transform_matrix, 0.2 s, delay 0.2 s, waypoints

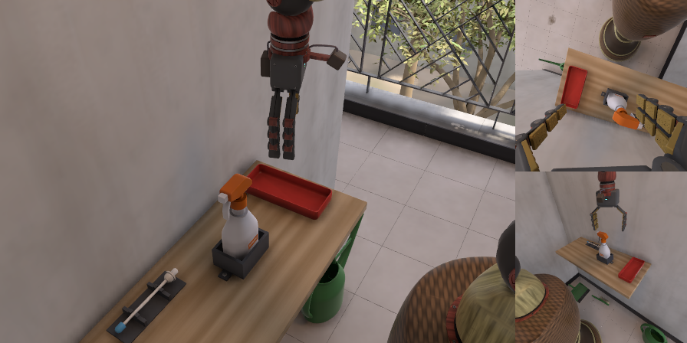R 424 -262 1153, 0 0 -100, 0 100 0, 132. Base. Camera 316 489 1715, 17 -74 -65, -98 -20 -2
matrix: -1.000 0.000 -0.001 0.424 0.000 1.000 0.000 -0.262 0.001 0.000 -1.000 1.153; gripper: 0.132
base: 0.000 0.000 0.000

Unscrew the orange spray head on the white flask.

matrix: -0.999 0.052 -0.003 0.432 0.052 0.999 0.001 -0.257 0.003 0.001 -1.000 1.151; gripper: 0.092
base: 0.000 0.001 0.000
